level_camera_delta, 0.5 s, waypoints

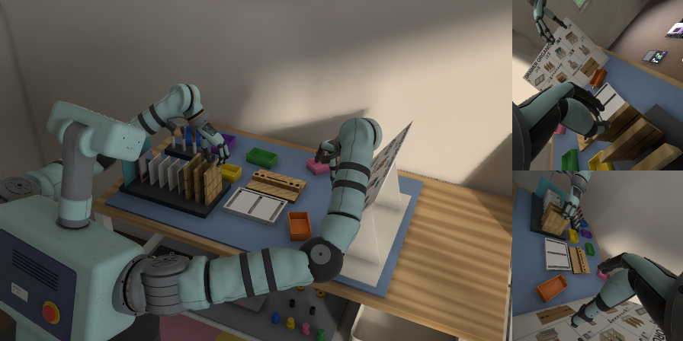R 189 758 1078, -3 100 8, -30 -9 95, 81, tips 13 -10 103, 18 89 104, 3 90 105. L -106 861 1264, 0 100 0, -91 0 43, 19, tips 12 -24 104, 18 -55 105, 4 -55 105. Base. Camera 1799, 1 58 82, 100 -2 0

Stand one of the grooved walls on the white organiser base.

R500500500t500500500i500500500m500500500 L495528502500499500501t500501500i500500500m500500500
